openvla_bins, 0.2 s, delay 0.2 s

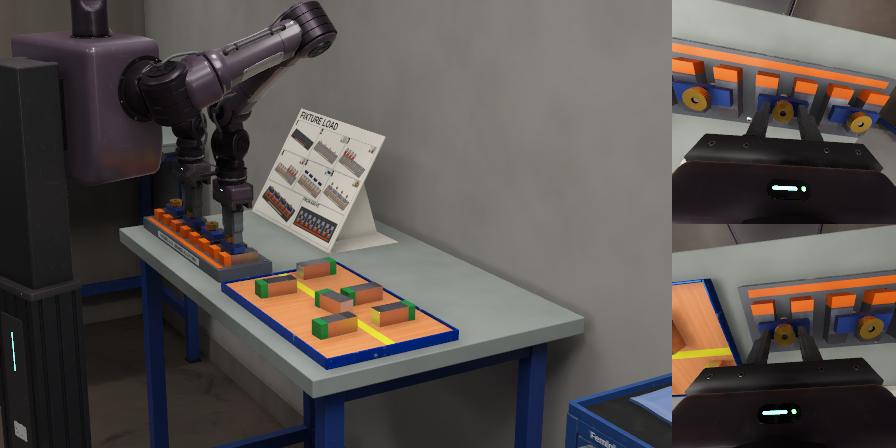R -226 26 2338, 0 96 28, -48 -25 84, 39. L -342 -32 2534, 0 96 28, -55 -23 80, 39. Base. Camera 744, 0 -96 -28

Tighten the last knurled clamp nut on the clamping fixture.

128 128 128 128 128 128 39 128 128 128 128 128 128 39 128 128 128
